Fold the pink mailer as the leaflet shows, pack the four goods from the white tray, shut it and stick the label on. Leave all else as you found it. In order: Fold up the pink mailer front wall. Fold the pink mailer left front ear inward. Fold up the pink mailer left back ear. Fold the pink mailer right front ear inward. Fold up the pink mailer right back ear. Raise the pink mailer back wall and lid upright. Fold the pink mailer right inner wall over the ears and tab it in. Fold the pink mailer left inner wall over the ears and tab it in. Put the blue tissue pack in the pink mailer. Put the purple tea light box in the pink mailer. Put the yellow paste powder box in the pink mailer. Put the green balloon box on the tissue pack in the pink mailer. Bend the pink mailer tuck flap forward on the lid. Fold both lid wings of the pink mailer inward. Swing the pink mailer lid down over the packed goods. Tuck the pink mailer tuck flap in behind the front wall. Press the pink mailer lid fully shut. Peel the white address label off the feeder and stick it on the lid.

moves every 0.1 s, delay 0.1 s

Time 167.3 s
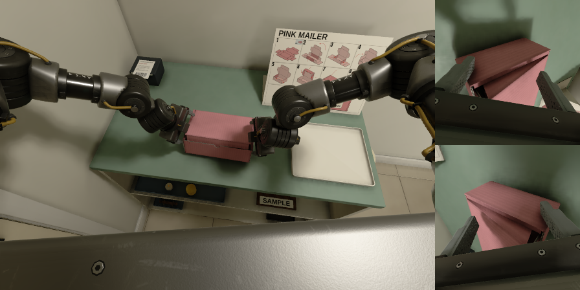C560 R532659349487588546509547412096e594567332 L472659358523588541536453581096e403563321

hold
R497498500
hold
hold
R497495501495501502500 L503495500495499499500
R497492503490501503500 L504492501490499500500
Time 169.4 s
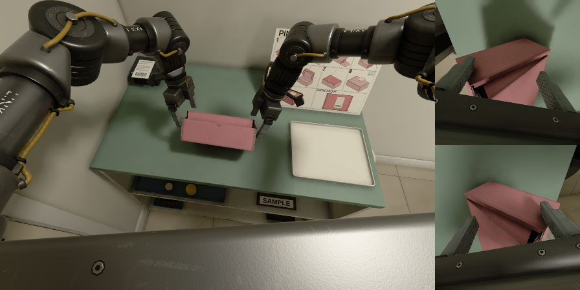C560 R533650355477596483508484402096e594555334 L473650365513596477538517591096e439555328

L505497501497499500500
R496498500499502501500
L503499498
hold
hold
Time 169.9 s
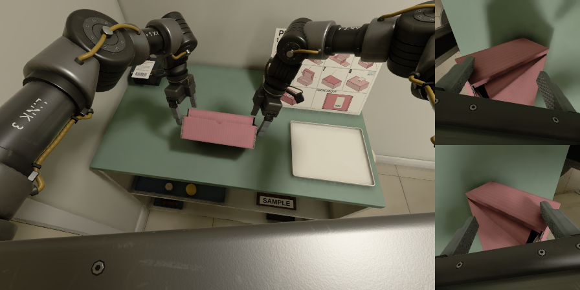C560 R533650356477595478507479402096e591556335 L473650366512595473538521590097e449558327

hold
hold
hold
hold
hold
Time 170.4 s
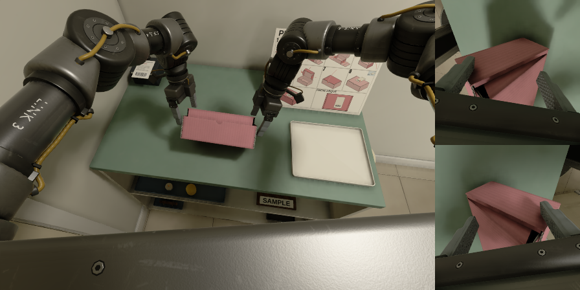C560 R533650356477595478507479403096e591556335 L473650366511595473538521590097e449558327

R496499495505501501500 L503502493503498498500
R495500490509501500500 L502502488508498497500
R494500487512501499500 L502500487512498497500
R493499488512502499500 L501499488513498497500
R494500489512502499500 L502500488512499496500
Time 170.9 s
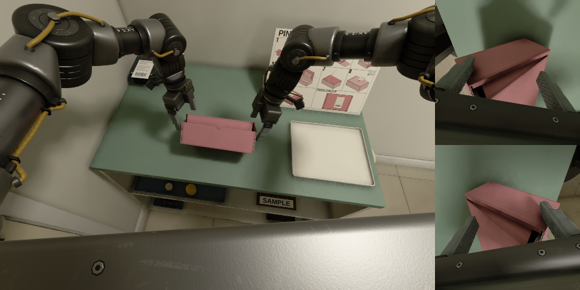C560 R533650352479597490508491401096e595556333 L472651362513598484538510592097e433556328

R495501489512502500500 L503501488512499496500
R495502491512501500500e505501498 L503502490512499496500
R495503492512501499500e503501499 L503503491512498496500
R495503495512501499500e499503500 L503503493511498496500
R495504496512501499500e500506500 L503504495511499496500
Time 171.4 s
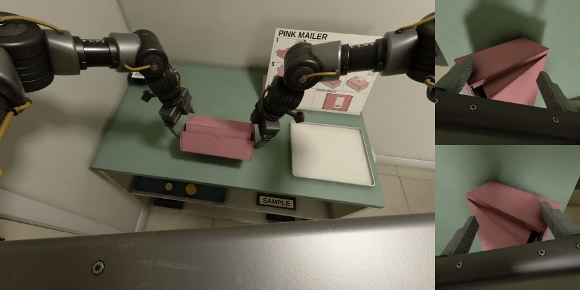C560 R532652348482598510508512401096e599557332 L472653357517598505538489592097e414557325

R496504498512501500500e498506500 L504504497511499496500
R496505500512501500500 L504505498512499497500e485505495
R497506501512502500500 L504506499512498497500
R497506501512502499500 L504506500512499496500
R497506502512501499500 L504507501511499496500
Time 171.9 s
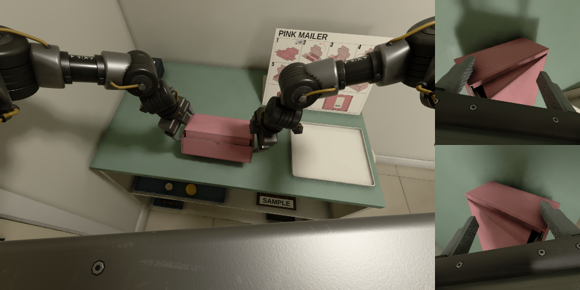C560 R532655347485594530509531405096e597559332 L471655356520595525538469587097e406560322

R496507503513501500500 L504507502511499496500
R497508503513501500500 L504509501512499496500
R497508502512501500500 L505509501512499496500
R497508502512501500500 L504509500511499496500
R497508501511501500500 L504508500510499496500
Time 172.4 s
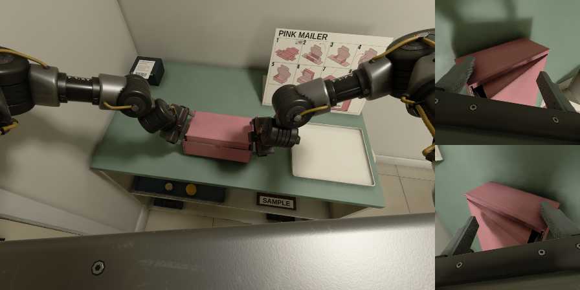C560 R532660348488587548510550414096e594566332 L472660358523587544537451579097e401567319

R496508501510501500500 L504509499509500496500
R497507500508501500500 L503507499508500496500
R502500499 L498501500505499497500
R508490500499502502500 L493493502500499498500e491493498
R511478503490503504500e518473501 L492481506491498498500e496476504
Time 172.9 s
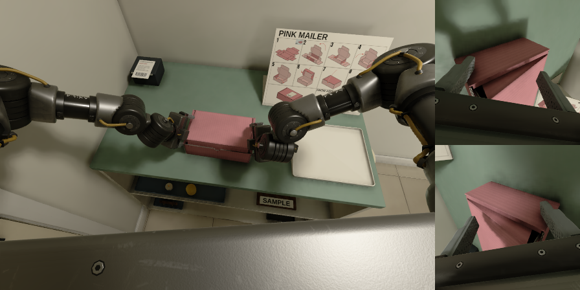C560 R533662348489580559511560421096e593573331 L471662358525580554535440572096e398573316

R510469505482505506460e520459502 L495472507482496498460e504465510
R508466506478509509460 L504471507478493498460
R504467504477512511460 L512478504477490497460
R501470503478514513460 L522487501478487496460
R499474502480513513460 L529495499480487495460
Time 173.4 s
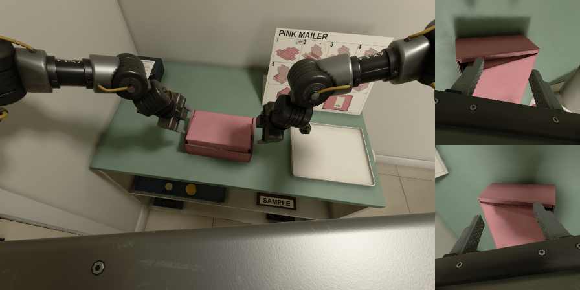C560 R536647350484593534493533406070e602557330 L472651360525592531523463590063e401561320

R499483502487509509460 L532503499485491496460
R499493501494504504460 L533508501491495498460
R499499500498501500466 L533512501494498499464
L531513501495499499500
L522514499
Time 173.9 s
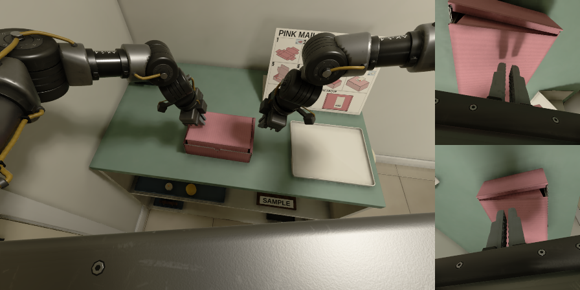C560 R536642351478595521480516403000e608552328 L488654361527595515511482598000e417563325

L512514498e515507501
L504513498
L500510498
L500510498
L500510499
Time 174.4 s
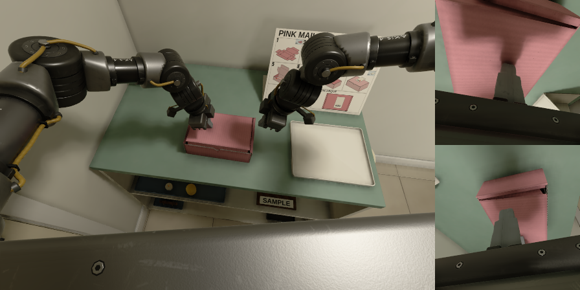C560 R536642351478595521480516403000e607552329 L493660360528595514511483598000e424567325

L500510499
L500508499
L500506499
hold
hold
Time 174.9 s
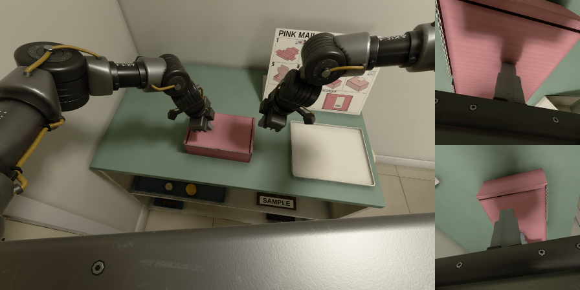C560 R536642351478595521480516403000e607552329 L493662361528595514511482598000e425569325

hold
hold
hold
R500501501
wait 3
L496489499
L490474500
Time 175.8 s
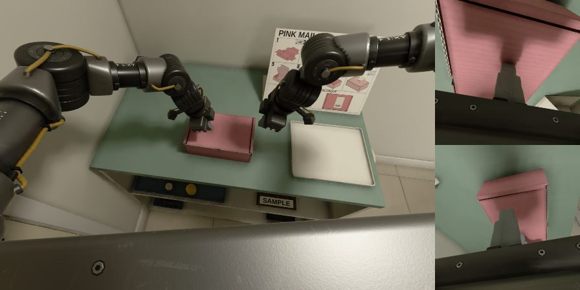C560 R536642351478595521480516403000e607552329 L493662360528595514511483598000e425569325

L479460504
L470459505
L476472504
hold
hold
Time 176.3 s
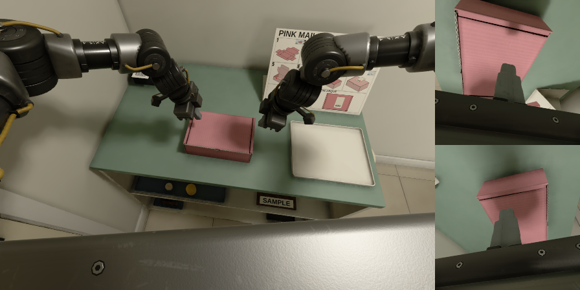C560 R536642351478595521480516403000e608552329 L483647361528595514511483598000e414559325

L501500501
hold
hold
hold
L499500500
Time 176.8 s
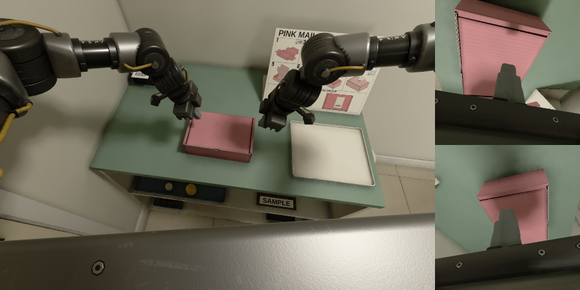C560 R536642351478595521480516403000e607552329 L483647361528595513511483598000e413559325

hold
L500500500
hold
hold
B500500498
B500500493
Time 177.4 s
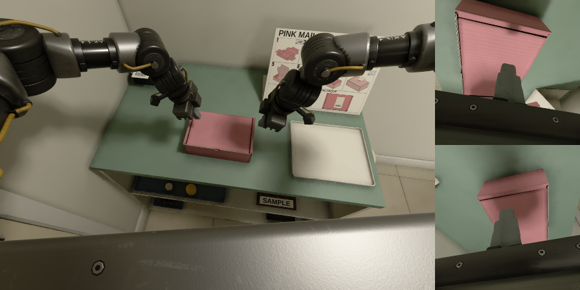C560 R536642351478595521480516403000e607552329 L483647361528595513511483598000e413559325

B500500485
R501500500 B500500476
R502500500 L502499500 B500500468
B500500461
B500500454
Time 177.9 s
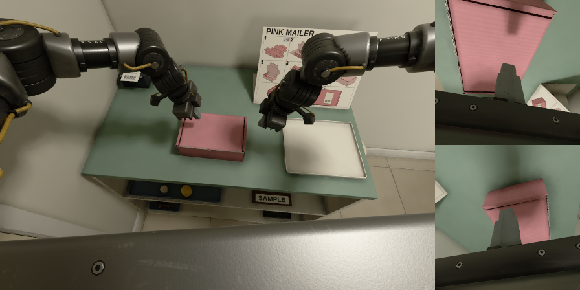C561 R536642351478595521480516403000e608552328 L483647361528595513511483598000e414559324

L501500499 B500500448
R501500499 B501500442
B501500436
L501500500 B501500431
B500500426
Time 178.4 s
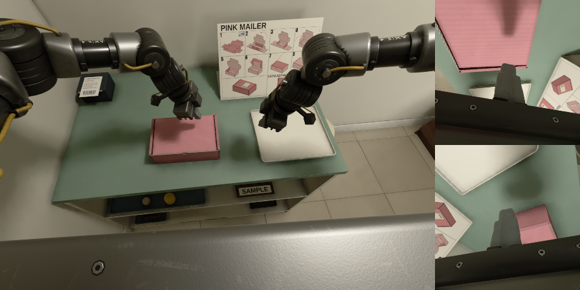C560 R536642351478595521480516403000e608552328 L483647361528595513511483598000e414559325

B500500422
R501499499 L501499499500501500500 B501500421
B501500419
B501500417
B501500417
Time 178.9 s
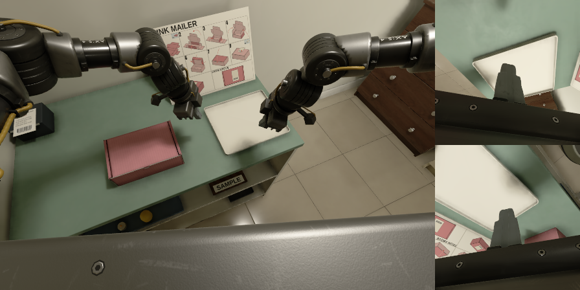C560 R536642351478595521480516403000e608552328 L484647361528595513512483598000e414559325

B501500417
B501500418
B501500421
L499500500 B501501423
B500501427
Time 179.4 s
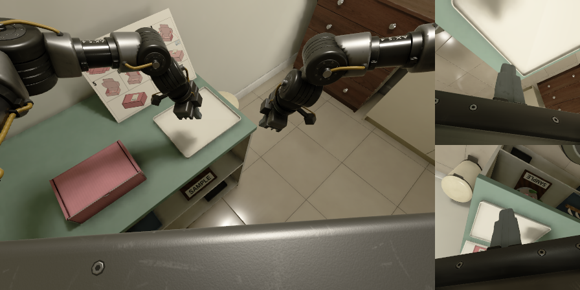C561 R536642351478595521480516403000e608552328 L483647361528595513512483598000e414559325

B500501431
B501501436
B501501441
B501501447
R499500500 L499500500 B501501455
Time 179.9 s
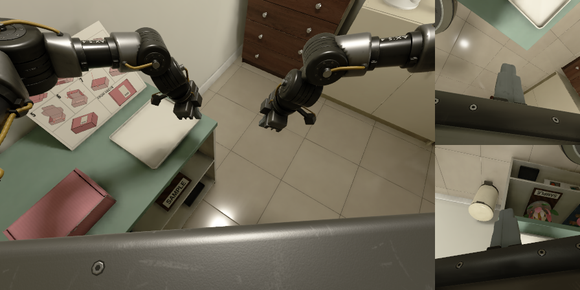C560 R536642351478595521480516403000e608552328 L483647362528595513512483598000e414559325

B501501461
B500501468
R499500500 L499499499500499500500 B500501476
L499499499 B501501485
R498500500 L498500500 B501501493
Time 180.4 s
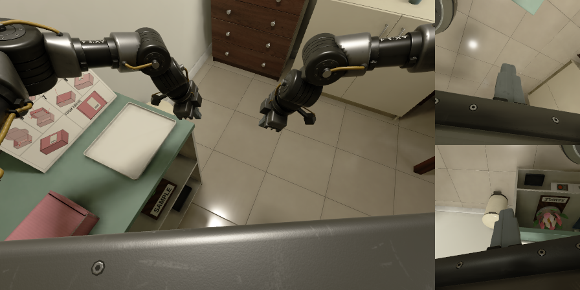C560 R536642351478595521480516403000e607552328 L483647361528595513511483598000e413559325

B506501498
B518501500
B534501497
R499502505500500500500 B545500489
B551499487
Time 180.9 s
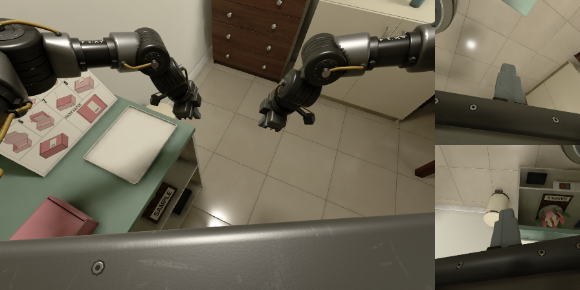C560 R536641352478595521480517404000e608552331 L483646362528595514511482598000e414559327

B550499488
L501498498 B544499491
B532499492
B516499493
B504499497
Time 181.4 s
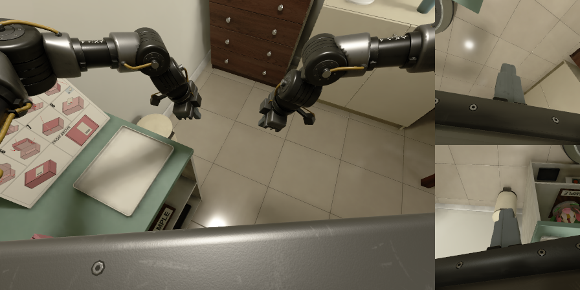C561 R536642350478595521480516403000e607552327 L483647361528595513511484598000e413559323

B499499508
B499499520
B500499531
R496501503 L496502502 B500499538
B500499545
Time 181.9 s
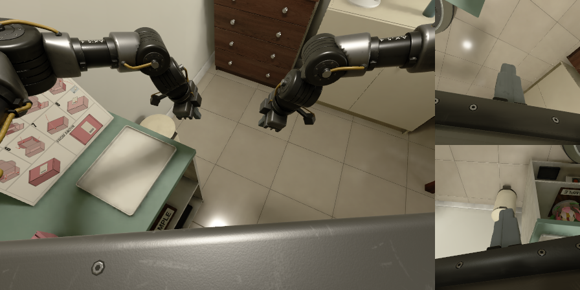C560 R536642351477595521480517404000e607552329 L483647362527595513511483598000e413559325

L499500499 B500499550
R500499497 B500499557
L500499499 B499499563
B499499568
R498500501 B500499572
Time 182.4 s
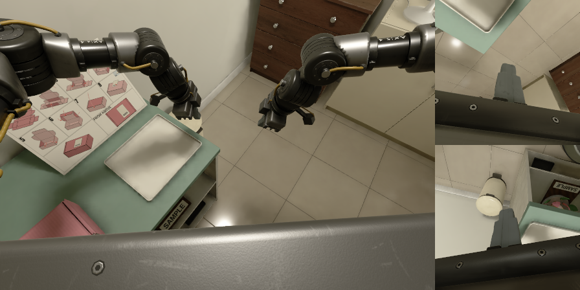C560 R535642351478595521480517404000e607552329 L482647361528595513511483598000e413559325

R499500500500499500500 L498500500 B500499576
B500499580
R500499499 B500499581
B500499581
B500499583
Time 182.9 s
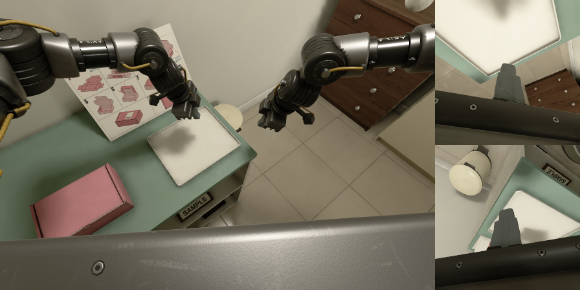C561 R536642351477595521481517403000e607552328 L482647361528595513511483598000e413559324

B500499582
B500499580
B500499577
B500499574
B500499569
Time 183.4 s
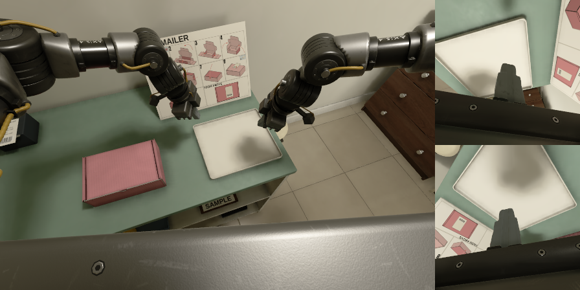C561 R535642351477595521481517403000e607552328 L482647361528595513511483598000e413559324

B500499565
B500499558
L501500499 B500499552
B500499545
L502499500 B501499538
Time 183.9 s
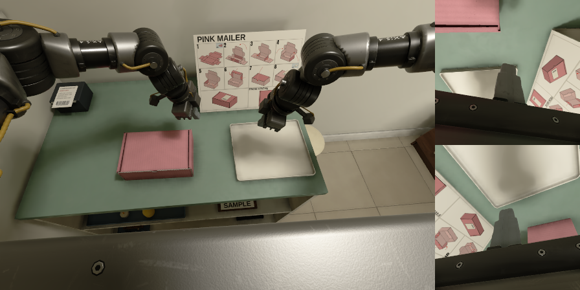C561 R536642351478595521481517403000e608552328 L482647361528595513511483598000e413559324

R502500499 B501499529
B500499522
L501500500 B500499513
R501500499500501500500 L501500499
hold
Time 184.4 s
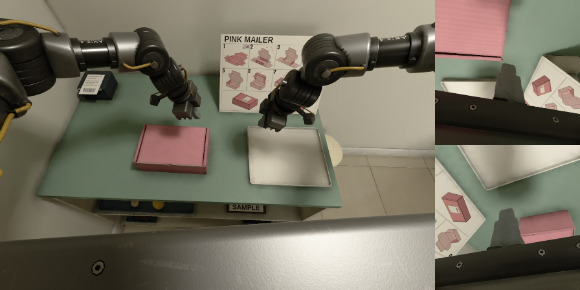C561 R536642351478595521481517403000e608552328 L483647361528595513511483598000e413559324

R501500500 L501500500
hold
hold
hold
L480497501502510509536 B500500500
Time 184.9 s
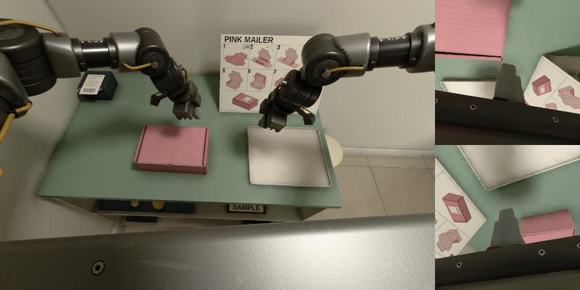C561 R536642351478595521480517403000e608552328 L483647361528595513511483598000e413559324

L460495503505521517500
L448493505506527522500
L446494504506527522500
L446493504507527523500
L447493504507527523500e497476499
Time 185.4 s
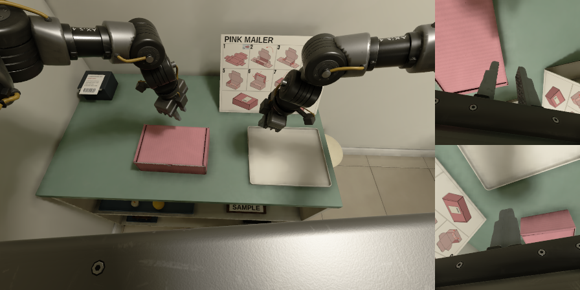C560 R536642351478595521480517403000e608552328 L465645363507599514545484588035e413550325

L448493504506527523500e499476499
L447493504506527523500
L448494504506526523500
L447494504507526523500e485493495
L447494504507526523500e478501493
